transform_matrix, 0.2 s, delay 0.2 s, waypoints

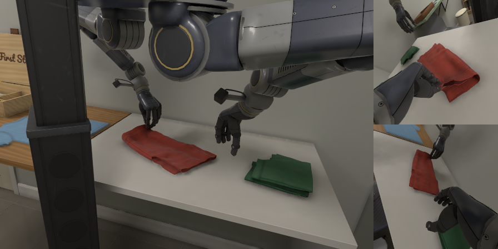R 295 -78 152, 1 -1 -100, 12 99 -1, 60, tips 15 9 124, 21 85 126, 4 84 125, -12 85 122, -28 87 109. L 208 340 60, 2 -8 -100, -22 97 -8, 0, tips 14 -41 125, 21 -51 126, 3 -52 126, -13 -47 122, -27 -49 110. Base. Camera -119 -584 462, 45 81 -37, 89 -46 7
right matrix: -0.993 0.115 0.006 0.295 0.115 0.993 -0.010 -0.078 -0.007 -0.009 -1.000 0.152; gripper: 0.060; thumb: 0.015 0.009 0.124; index: 0.021 0.085 0.126; middle: 0.004 0.084 0.125; ring: -0.012 0.085 0.122; little: -0.028 0.087 0.109
left matrix: -0.976 -0.216 0.023 0.208 -0.217 0.973 -0.079 0.340 -0.005 -0.082 -0.997 0.060; gripper: 0.000; thumb: 0.014 -0.041 0.125; index: 0.021 -0.051 0.126; middle: 0.003 -0.052 0.126; ring: -0.013 -0.047 0.122; little: -0.027 -0.049 0.110
base: 0.000 0.000 0.000

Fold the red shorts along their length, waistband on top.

right matrix: -0.993 0.115 0.005 0.295 0.115 0.993 -0.010 -0.078 -0.006 -0.009 -1.000 0.152; gripper: 0.061; thumb: 0.015 0.008 0.124; middle: 0.004 0.085 0.125; ring: -0.013 0.084 0.121
left matrix: -0.978 -0.209 0.023 0.198 -0.211 0.973 -0.089 0.344 -0.004 -0.092 -0.996 0.039; thumb: 0.020 -0.080 0.103; index: 0.019 -0.028 0.115; middle: 0.004 -0.041 0.120; ring: -0.013 -0.046 0.122
base: -0.001 0.000 0.001
